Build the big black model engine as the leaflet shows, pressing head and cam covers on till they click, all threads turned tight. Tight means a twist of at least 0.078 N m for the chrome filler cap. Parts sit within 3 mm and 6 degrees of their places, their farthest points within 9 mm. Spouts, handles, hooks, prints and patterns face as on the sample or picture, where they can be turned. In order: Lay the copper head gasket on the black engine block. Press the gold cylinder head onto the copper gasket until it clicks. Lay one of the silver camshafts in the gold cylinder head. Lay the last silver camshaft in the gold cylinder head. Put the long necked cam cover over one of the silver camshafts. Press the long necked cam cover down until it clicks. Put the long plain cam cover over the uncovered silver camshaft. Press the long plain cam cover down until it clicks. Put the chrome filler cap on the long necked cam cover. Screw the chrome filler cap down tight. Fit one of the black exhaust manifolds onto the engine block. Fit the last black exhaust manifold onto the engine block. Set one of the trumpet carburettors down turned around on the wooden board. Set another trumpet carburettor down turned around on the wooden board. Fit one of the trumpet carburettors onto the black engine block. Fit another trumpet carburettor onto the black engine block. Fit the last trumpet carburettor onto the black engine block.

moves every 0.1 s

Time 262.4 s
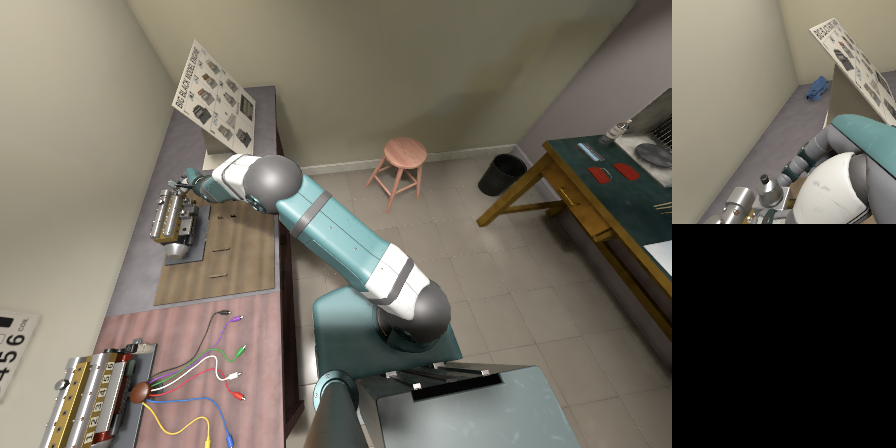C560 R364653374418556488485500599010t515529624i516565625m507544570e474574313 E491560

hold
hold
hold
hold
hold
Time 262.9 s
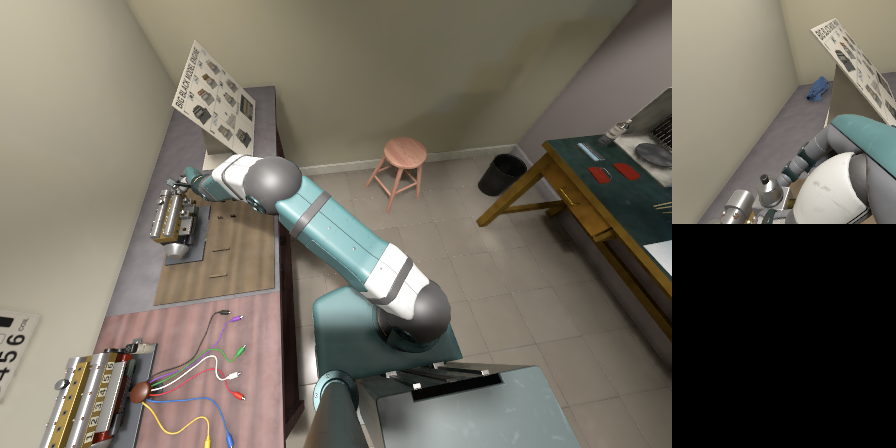C560 R364653375418556488485500599010t515529624i516565625m507544570e473575313 E491560

B496500500
B484500500
B468500500
B454500499
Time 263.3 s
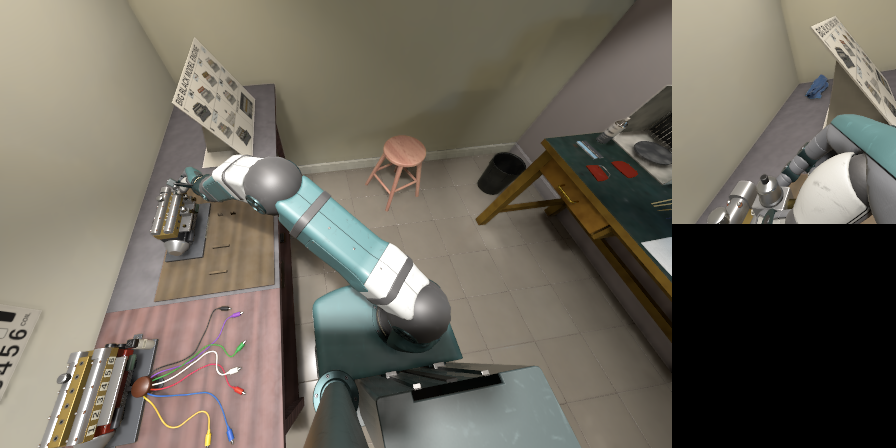C560 R364654375418556488485500599010t515529624i516565625m507544570e473575312 E491560

B446500499
B444500499
Rt501503500i500497500 B449500499
B460500499
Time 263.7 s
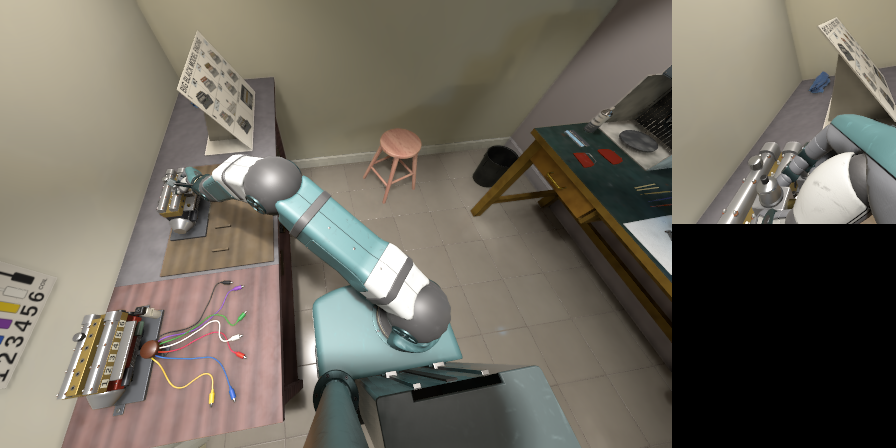C560 R364653375418556488485500599010t515529624i515565625m507544570e473575314 E491560

B475500500
hold
hold
hold
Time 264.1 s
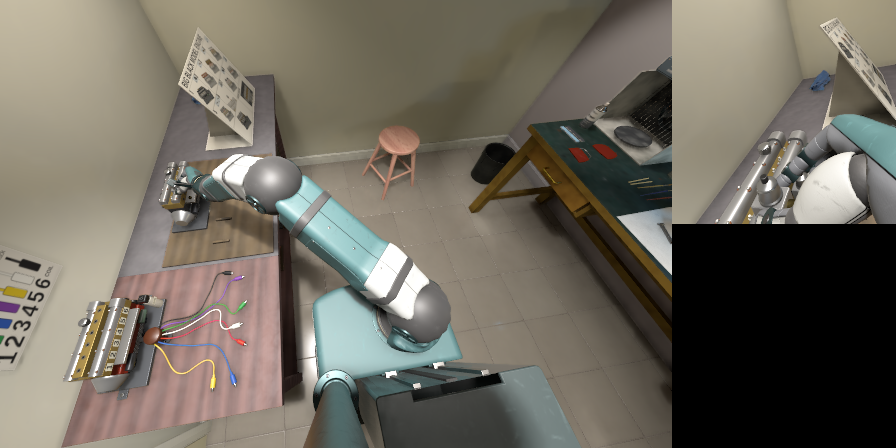C560 R364653375418556488485500599010t515529625i515565626m507544570e473575313 E491560

hold
hold
hold
hold
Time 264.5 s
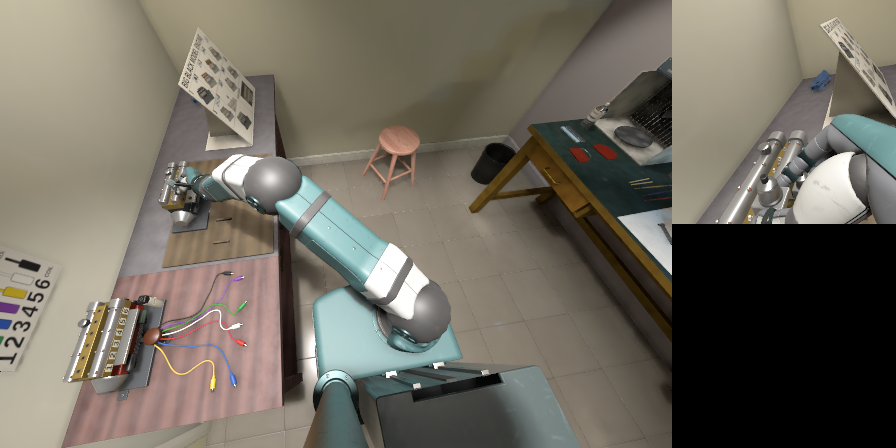C560 R364653375418556488485500599010t515529625i515565626m507544570e473575313 E491560

R499507504
R499514507499501499500
R498522511498502499500
R497524513498502499500
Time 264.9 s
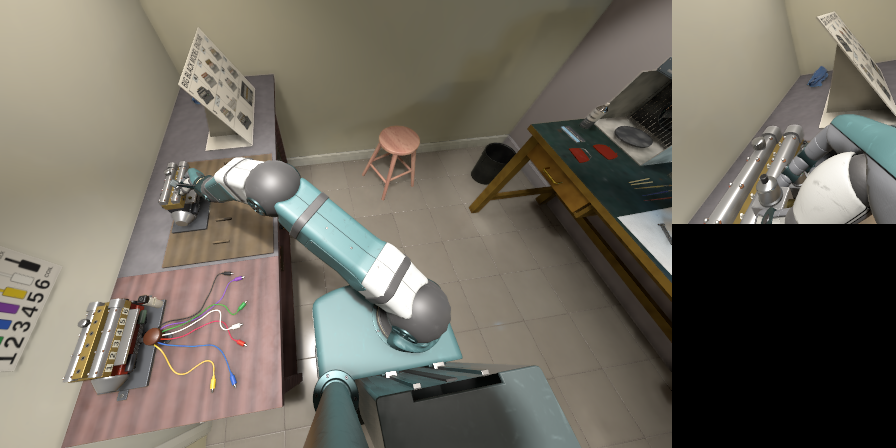C560 R364658378418557488487502599010t515529625i515565626m507544570e472580315 E491560

R498522512499501499500
R499516509499501499500
R500508505
hold
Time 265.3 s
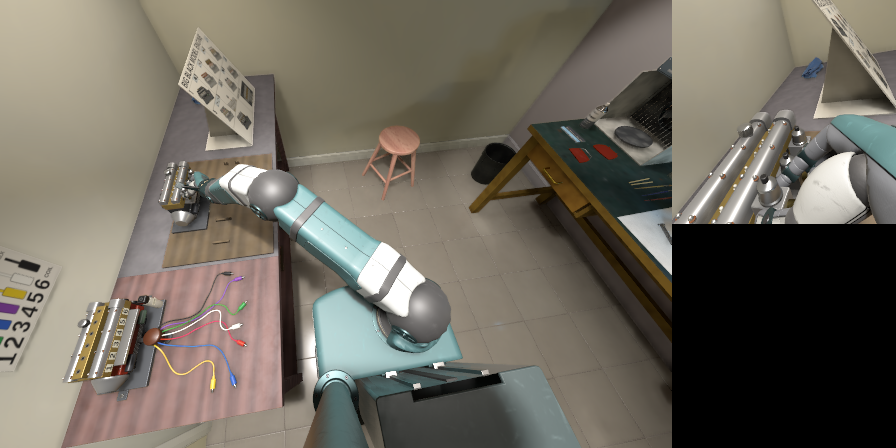C560 R363665381419557488488504599010t515529625i515565626m507544570e470587317 E491560

R501500501
hold
hold
hold
R499504500501500500500
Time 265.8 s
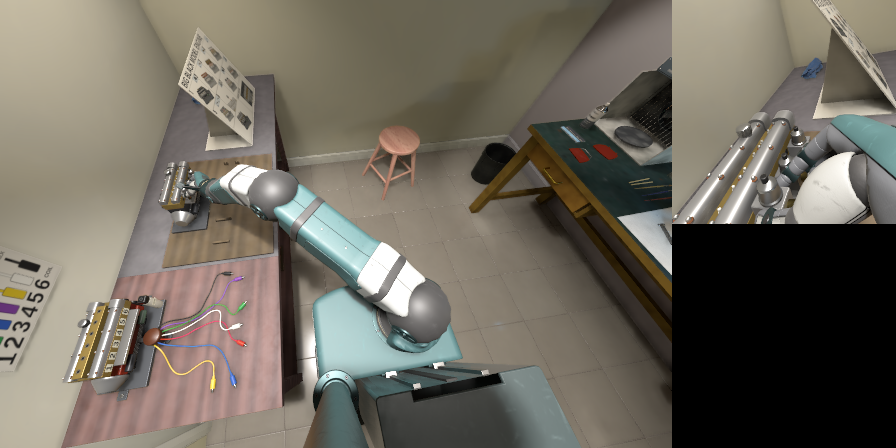C560 R363666382419557488488503599010t515529625i515565626m507544570e470587317 E491560

R498508499501499500500
R498510499
R498509500
R499508500
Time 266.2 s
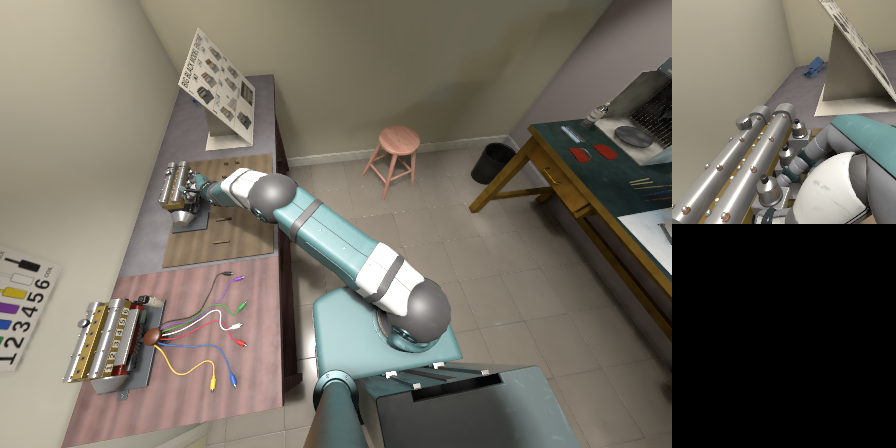C560 R362669382419558488487502599010t515529625i515565626m507544570e469591318 E491560

R500508500
hold
R501501500
hold
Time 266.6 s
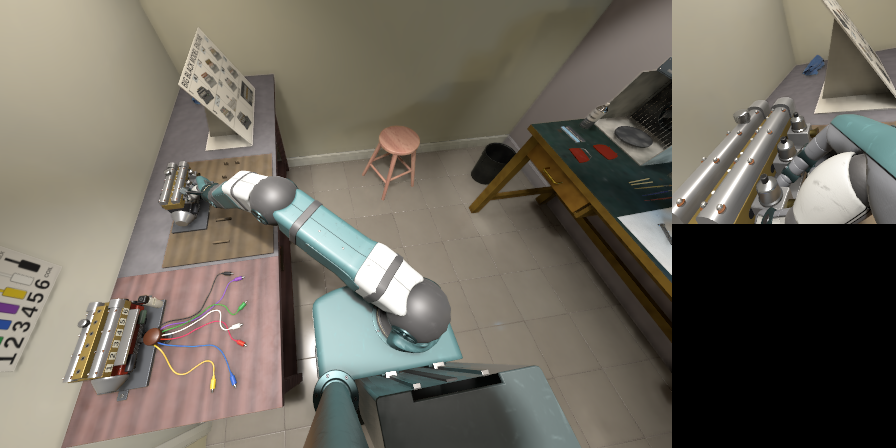C560 R362671381419558488487502599010t515529625i515565626m507544570e469592318 E491560

hold
Ri500497499
Rt500501500i500499500
Rt500499500i500501500
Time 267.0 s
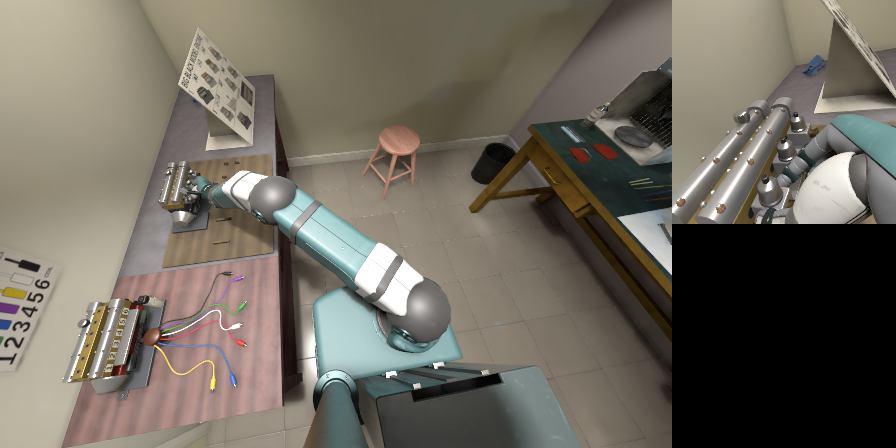C560 R362671381419558488487502599010t515529625i515565626m507544570e469592318 E491560

Rt500497500i500504500
Rt500496500i500504500
hold
Ri500501500m500500502
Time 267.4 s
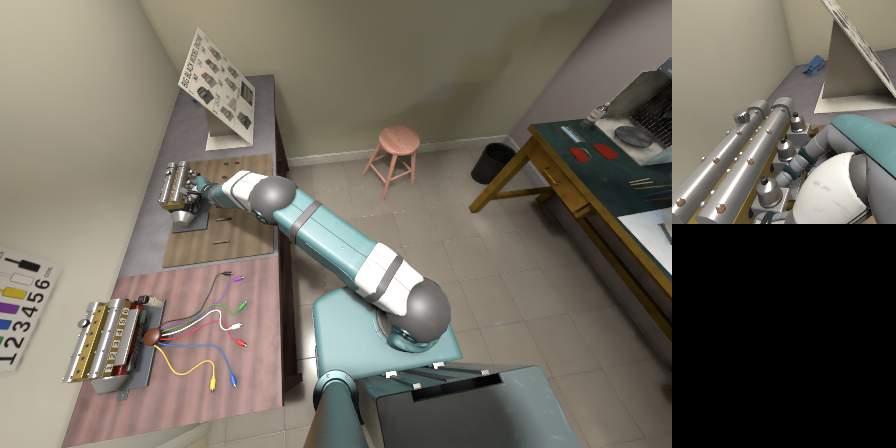C560 R362671381419558488487502599016t515525625i515569626m507544570e469592318 E491560

Ri500499500
R501499500m500499503
R504497500t500501500m500500502
R509494501m500500502
R512491502500501500500
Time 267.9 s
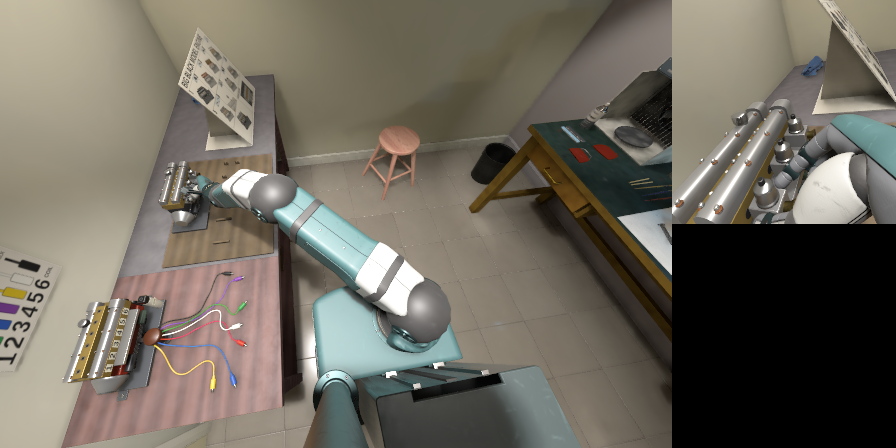C560 R364670382419558489488502599015t515526625i515569626m507543573e470590318 E491560

R514490502500501500500
R514490502500501500500
R513491501500501500500
R508494501
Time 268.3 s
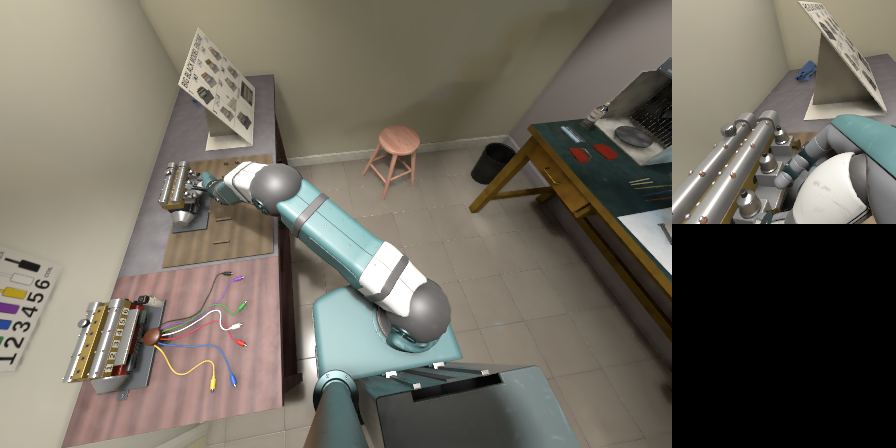C560 R369666382419558490490502599015t515526625i515569626m507544574e472583318 E491560

R503497500
hold
R500500500
R501498500500500500500
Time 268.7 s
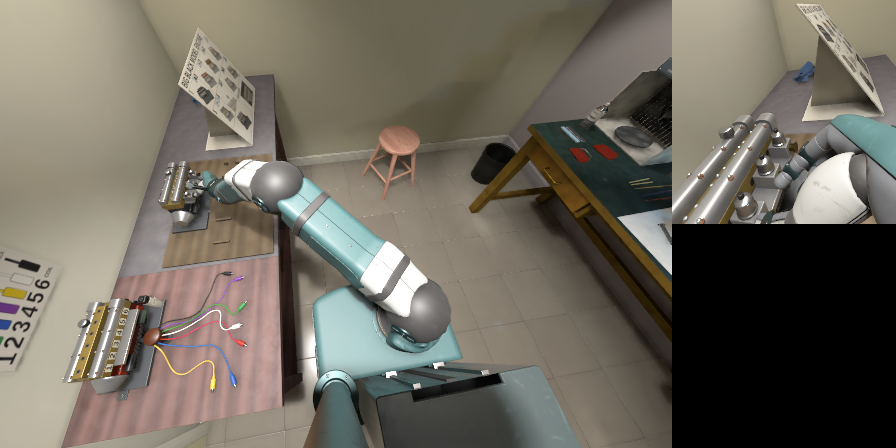C560 R370665382419558491490502599015t515526625i515569626m507544574e473582318 E491560

R506487501
R511473502500501500500
R518457502500502500500
R521449502500502500500
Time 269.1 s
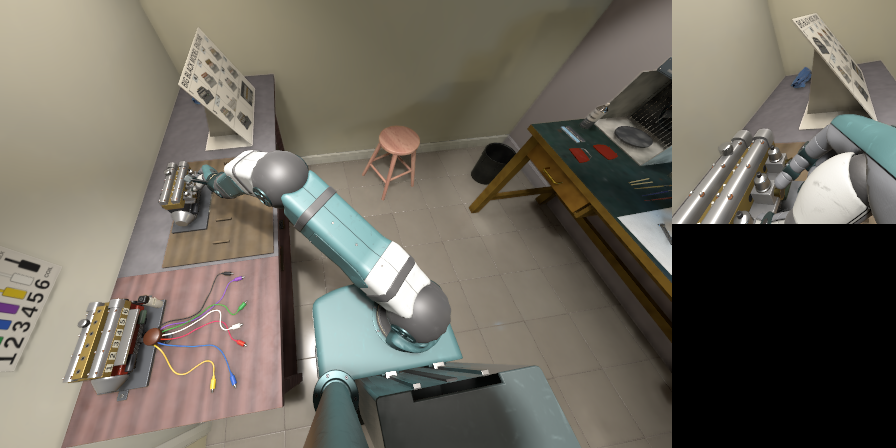C560 R374655383419558492492502600015t515526625i515569626m507544574e477573317 E491560

R519454501500502500500
R513467500
R507483500
hold
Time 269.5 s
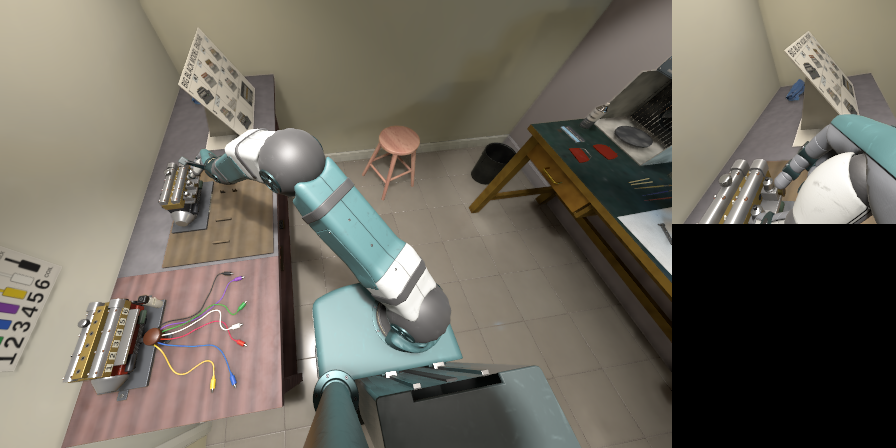C560 R380641384418558494494502600015t515526625i515569626m507544574e483562314 E491560

hold
hold
hold
hold
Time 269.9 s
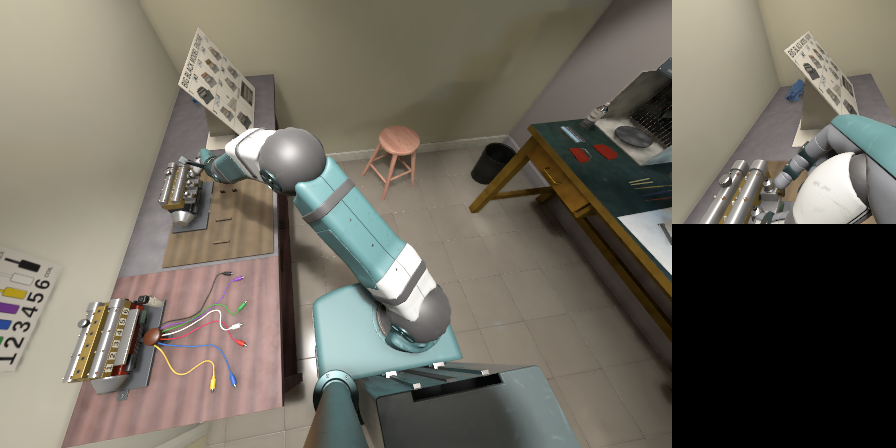C560 R380641384419558494494502600015t515526625i515569626m507544574e483562314 E491560

hold
hold
hold
hold
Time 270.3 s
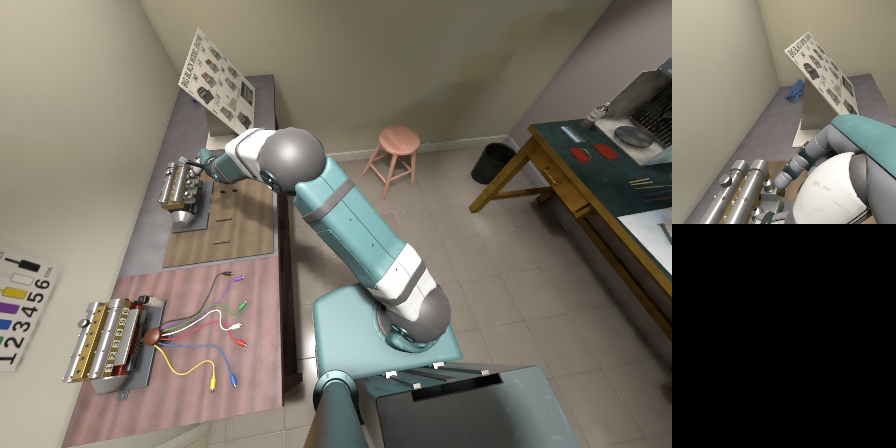C560 R380641384419558494493502600015t515526625i515569626m507544574e483562314 E491560

done
